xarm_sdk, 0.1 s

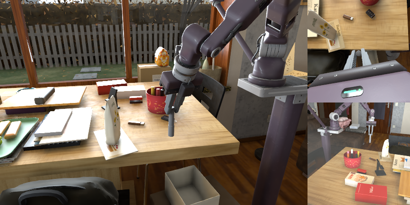R 510 73 942, 8 -44 -89, -98 -18 1, 19. Camera 696 666 1211, -19 -91 -37, -98 21 -1
arm.set_servo_cartesian([509.9, 73.2, 941.5, 179.6, -26.5, -79.1])
arm.set_gripper_position(147)

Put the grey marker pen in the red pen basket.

arm.set_servo_cartesian([535.9, 39.8, 978.5, 180.1, -26.7, -74.4])
arm.set_gripper_position(0)
